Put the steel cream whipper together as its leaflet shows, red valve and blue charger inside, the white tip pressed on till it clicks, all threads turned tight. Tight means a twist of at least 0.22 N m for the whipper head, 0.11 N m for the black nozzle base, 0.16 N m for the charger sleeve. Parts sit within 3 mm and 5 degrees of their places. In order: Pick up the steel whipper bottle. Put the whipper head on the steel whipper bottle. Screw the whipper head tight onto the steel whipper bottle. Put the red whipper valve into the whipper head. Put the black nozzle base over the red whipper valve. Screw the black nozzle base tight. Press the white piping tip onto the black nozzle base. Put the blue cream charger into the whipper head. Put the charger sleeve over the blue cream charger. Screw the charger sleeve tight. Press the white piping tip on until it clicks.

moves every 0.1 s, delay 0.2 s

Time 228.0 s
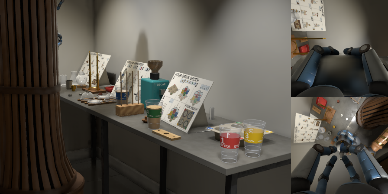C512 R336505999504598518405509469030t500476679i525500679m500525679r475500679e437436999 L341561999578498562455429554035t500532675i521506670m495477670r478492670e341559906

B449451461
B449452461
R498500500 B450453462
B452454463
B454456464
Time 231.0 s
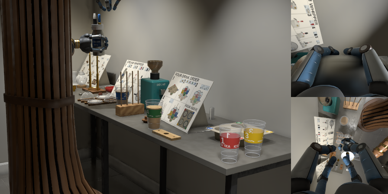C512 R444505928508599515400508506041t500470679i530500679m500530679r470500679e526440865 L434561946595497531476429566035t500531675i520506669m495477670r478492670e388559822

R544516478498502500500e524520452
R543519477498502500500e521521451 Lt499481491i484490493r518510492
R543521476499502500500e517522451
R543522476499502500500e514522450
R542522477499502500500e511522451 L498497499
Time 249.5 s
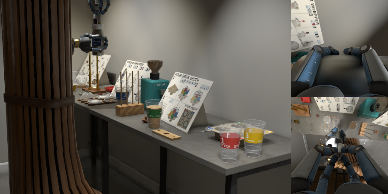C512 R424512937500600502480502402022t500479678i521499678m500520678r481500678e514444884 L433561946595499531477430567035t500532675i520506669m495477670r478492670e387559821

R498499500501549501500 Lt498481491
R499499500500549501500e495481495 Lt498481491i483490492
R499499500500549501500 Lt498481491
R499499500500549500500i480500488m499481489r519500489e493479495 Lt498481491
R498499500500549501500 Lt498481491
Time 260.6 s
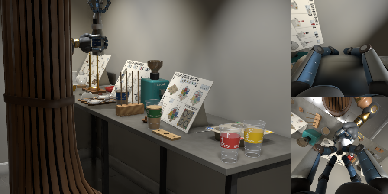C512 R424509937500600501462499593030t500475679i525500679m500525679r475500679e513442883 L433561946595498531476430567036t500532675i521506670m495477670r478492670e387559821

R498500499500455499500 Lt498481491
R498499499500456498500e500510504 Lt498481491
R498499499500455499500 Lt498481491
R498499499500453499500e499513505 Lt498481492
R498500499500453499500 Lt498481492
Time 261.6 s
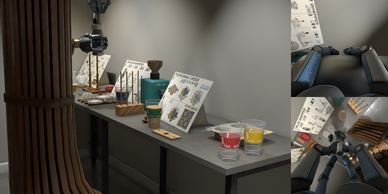C512 R424509937500600501417501444031t500475679i525500679m500525679r475500679e514456887 L433561946595498532476430567036t500532676i521506670m495477671r478492670e387559821

R498500499500453499500e499511503 Lt498481491
R498501499500453499500 Lt498481491
R498502499500460499500e500511502 Lt498481491
R498504499500478499500e502502499 Lt498481491
R498504499t500505500i495500500m500496500r505500500e502491497 Lt498481491
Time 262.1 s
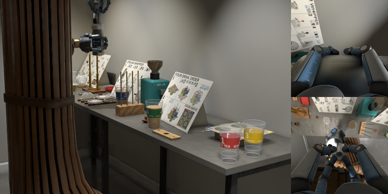C512 R424510937500600501491501400031t500475679i525500679m500525679r475500679e513463889 L433561946595498531476430567036t500532676i521506670m495477671r478492670e387559821

R498502499500500500500t500506500i494500500m500495500e502488496 Lt498481491
R498501498t500506500r506500500e502489496 Lt498481491
Rt500506499i494500499m500500499r500500499e502489496 Lt498481491
R499500499500507500500t500505497i493500496m499493496r508500496e502489496 Lt498481491
R499500499500526500500t500510494i485500492m499485492r516500492 Lt498481491
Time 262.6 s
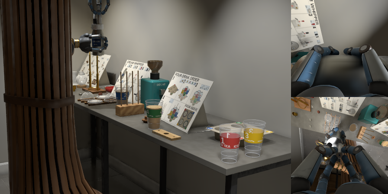C512 R424511937501600501503501400024t500479680i521500680m501523680r478500680e513459888 L433561946595498531476429567036t500532676i521506670m495477671r478492670e387559821

R499500499501542500500t500514491i479500487m499477488r523499487e501488496 Lt498481491
R498500499501547501500t500512493i482500489m499480490r520499489e501486495 Lt498481491
R498500499500547501500t500513493i480501488m499479489r521499488 Lt498481491
R498500499500548501500e499488497 Lt498481491
R498500500500548500500 Lt498481491
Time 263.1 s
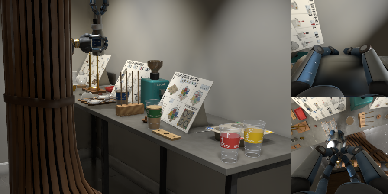C512 R424511937501600501437501422020t500482678i519500678m501521678r479501679e514451886 L433561946595498531476430567036t500532676i521506670m495477671r478492670e387559821

R498500500500546500500 Lt498481491
R498500500501544501500 Lt498481491
R499500499501544501500 Lt498481491
R499500499500546500500 Lt498481491
R498500499500548500500e497486497 Lt498481491
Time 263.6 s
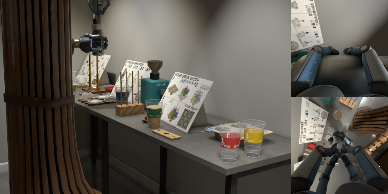C512 R424511937500600502401501490020t500482678i519500679m501521678r479501679e513445884 L433561946595498531476430567036t500532676i521506670m495477671r478492670e387559822

R498500499500549501500 Lt498481491
R498500499500549501500e497483495 Lt498481491
R499500500500549501500i480502489m497480489 Lt498481491
R499500500501550500500e495481495 Lt498481491r518511492
R499501500501550500500e494480494 Lt498481491
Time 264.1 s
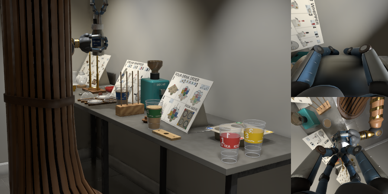C512 R424511937501600501431500573020t500481679i519499679m501521678r480501679e512437882 L433561946595498531477430567036t500532676i521506670m495477671r478492670e387559822

R498500499500550501500 Lt498481491
R499500499500550501500e494481494 Lt498481491
R499500499501549501500 Lt498481491
R499501499501549501500e491479494 Lt498481491
R498501499500550501500 Lt498481491
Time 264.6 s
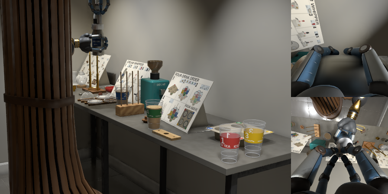C512 R424511937501600501519499598020t500481679i519500679m500520678r480500678e508426879 L433561946595499531477430567036t500532676i521506670m495477671r478492670e387559822

R499500500500549501500e488479494 Lt498481491
R499501500500548501500 Lt498481491
R499501499501548500500t500513492i482502489m499484491r519499489e494492498 Lt498481490
R499502499501548500500e499501501 Lt498481490
R499502499500541501500e501503502 Lt498481491
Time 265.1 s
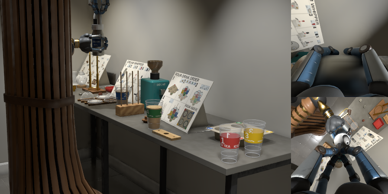C512 R424511937501600501594499535017t500482678i517500678m499518677r481499678e502413874 L433561946595498531477430567036t500532676i521506670m495477671r478492670e387559822

R499502499500523501500i484500491m501485492 Lt498481491m508520490
R499502499500507500500 Lt498481491
Lt498481491
Lt498481491m508519491
Rt500508496i490499495m501490495r512500494e503507503 Lt498481491
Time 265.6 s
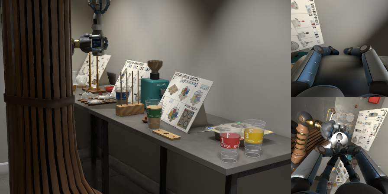C512 R424511937500600501600500496016t500483678i516501677m499518677r481499678e502412874 L433561946595498531477429567035t500532675i521506670m495477670r478492670e387559822

Rt500502499i497500499m500497499r503500499e505511505 Lt498481491
R499502499t500499500i501500500m500501500r499500500e507513505 Lt498481491
R499499499t500499500i501500500m500501500r499500500e507513505 Lt498481491
R499497499500493499500t500499499i502500499m500502499r499500499e507514505 Lt498481491
R499496499500473499500t500498499i502500499m500503499r498500499 Lt498481491
R498497499500455499500i502500499e511524508 Lt498481491
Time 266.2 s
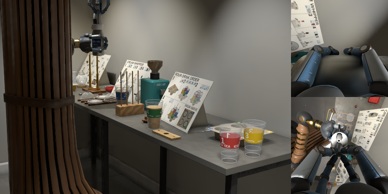C512 R424511937500600501600500496020t500480678i518501678m499519678r479499678e504416875 L433561946595498531476429567035t500532675i521506670m495477670r478492670e387559822

R498499499500450499500i502500500m500501500 Lt498481491
R498500499500450499500t500499500e508525509 Lt498481491
R498501499499450499500i502500501m500500501r500500501 Lt498481491
R498500499499450499500e506522508 Lt498481491
R498500499500450499500t500499501i502500501m501501501r499501501 Lt498481491
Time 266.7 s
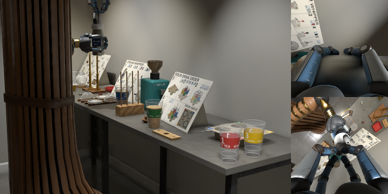C512 R424510937501600502576499565024t500478677i520501677m499522677r477499677e510427879 L433561946595498532476430567035t500532675i521506670m495477670r478492670e387559821

R498500499500450499500i502500501m501501501e504520507 Lt498481491
R498501498499451499500t500499501m501501501 Lt498481491
R498500499500451499500 Lt498481491
R498500499500451499500t500499500m500501500e501519507 Lt498481491
R498500499500452499500 Lt498481491
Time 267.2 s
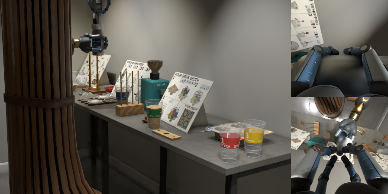C512 R424510937500600501491499600027t500477678i523501678m500523678r476500679e513439882 L433561946595498532476430567035t500532675i521506670m495477670r478492670e387559821

R498500499500454499500i501499500m500501500e500507503 Lt498481491
R498501499500455499500r499500500e499504502 Lt498481491
R498500499500456499500 Lt498481491m508518492
R498500499500455499500e500515505 Lt498481491
R498500499500453499500 Lt498481491
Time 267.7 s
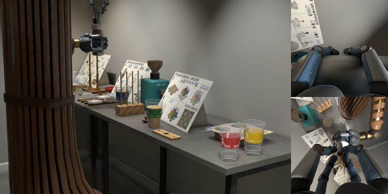C512 R424511937500600501416499555029t500476678i524500678m500524678r476500679e514446884 L433561946595498531476430567035t500532675i521506670m495477670r478492670e387559821

R498500499500453499500 Lt498481491i484491492
R498500499500453499500e499515505 Lt498481491
R498500499500453499500 Lt498481491
R498500498500453499500e499513504 Lt498481491
R498500499500452499500 Lt498481491
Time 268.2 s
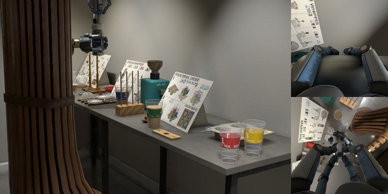C512 R424511937500600501405500470029t500476678i524500678m500524678r475500679e514455887 L433561946595498532476430567035t500532675i521506670m495477670r478492670e387559821

R499500499500452499500e498512504 Lt498481491
R498502499500453499500 Lt498481491
R498502499500453499500e499512503 Lt498481491
R498503499500459499500 Lt498481491
R498503499501477499500e500501500 Lt498481491
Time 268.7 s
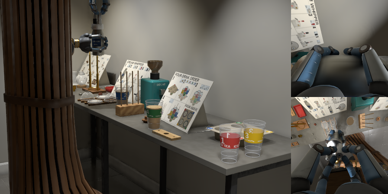C512 R424512937500600501465501406029t500476678i524500678m500524678r475500679e514462889 L433561946595498532476430567035t500532675i521506670m495477670r478492670e387559821

R498504499500493500500t500503500i497500500m500497500r503500500e502492497 Lt498481491
R499503499500499500500t500504500m500496500r505500500e502489496 Lt498481491
Rt500504500i496500500m500496500e502489496 Lt498481491
Rt500499500i496500500m500501500r500501500e502489496 Lt498481491
R499499499500506500500t500499500i496500500e500487497 Lt498481491
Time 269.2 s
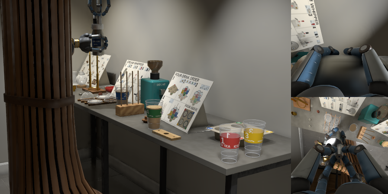C512 R424514937501600501504501400026t500478679i522500678m500523679r476500679e514461888 L433561946595498531477430567035t500532675i521506670m495477670r478492670e387559821

R498500499500524500500t500504498i496500498m500493497r508500497 Lt498481491i485490493
R498500499501540500500t500510496i489500494m500485494r516500493e500488497 Lt498481491
R498500499501547501500t500514493i483501489m500479489r523499488 Lt498481491
R498499499500548501500t500514493i481501489m499479489r522499488e500487496 Lt498481491
R498499499500548501500 Lt498481491
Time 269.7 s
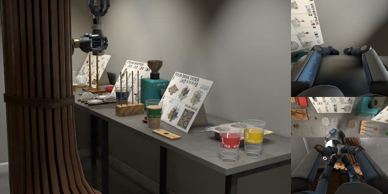C512 R424514937501600501471502404023t500479678i520499678m500522679r477501679e514454887 L433561946595498531477430567035t500532675i521506670m495477670r478492670e387559821

R499499499500547500500i482502489r521497488e500486496 Lt498481491
R499500499500547500500t500514492r520494488e499493499 Lt498481491r518511491
R499500499499546500500i482505489m496481489r519491489 Lt498481491
R499500499499545500500 Lt498481491
R499499500500546500500e498488498 Lt498481491
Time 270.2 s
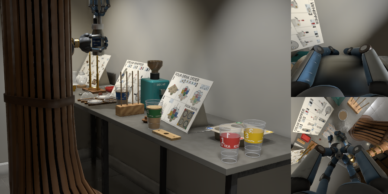C512 R424514937500600502404501471021t500480678i519498678m502520679r479503679e514447884 L433561946595499531477430567035t500532676i521506670m495477670r478492670e387559822

R498499499500547501500e498485496 Lt498481491r517511493
R498499499500548501500 Lt498481491
R499499499500548501500e497484495 Lt498481491
R499499500500548500500 Lt498481491r518511492
R499499500500549500500e495483496 Lt498481491
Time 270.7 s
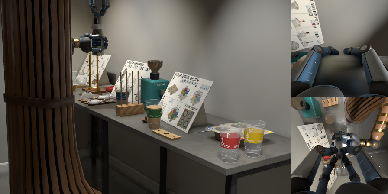C512 R424514937501600501412500548021t500480678i519499678m500520679r479502679e513441883 L433561946595499531477430567035t500532676i521506670m495477670r478492670e387559821

R498500499500550501500r520493488e495482495 Lt498481490i485491493
R499500499500550501500 Lt498481490
R499499499500550501500e494481495 Lt498481491
R499499499500550501500 Lt498481491
R499499499500550501500e492479494 Lt498481491
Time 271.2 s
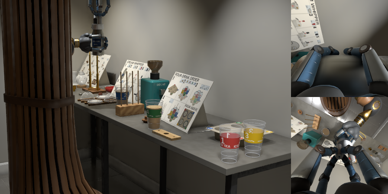C512 R424514937501600502486499599021t500480678i519499678m501520678r479501679e510430880 L433561946595499531477429567035t500532675i521506670m495477670r478492670e387559822

R499500499500550501500 Lt498481491
R498499499501550501500e489478493 Lt498481491
R498499499501550500500 Lt498481491
R498499499500549500500t501514492i484504491r520493489 Lt498481491
R499499499500549501500e496493498 Lt498481491
